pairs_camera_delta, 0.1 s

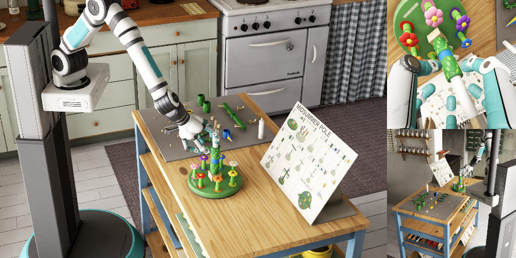R 51 53 2064, 58 58 58, 75 -66 -9, 60, tips 0 -38 146, 35 -11 147, 23 31 146, -23 31 146, -35 -11 146. Base. Camera 2073, -1 -86 -50

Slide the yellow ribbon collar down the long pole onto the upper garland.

position x=-32 y=-12 z=-3 rotation rx=+1.3 ry=-1.9 rz=+1.8 grip=-1 thumb thumb_x=+0 thumb_y=+0 thumb_z=+0 index index_x=+0 index_y=+0 index_z=+0 middle middle_x=+0 middle_y=+0 middle_z=+0 ring ring_x=+1 ring_y=+0 ring_z=+0 little little_x=+0 little_y=+0 little_z=+0 | base forward=+0 left=+0 turn_left=+0.0
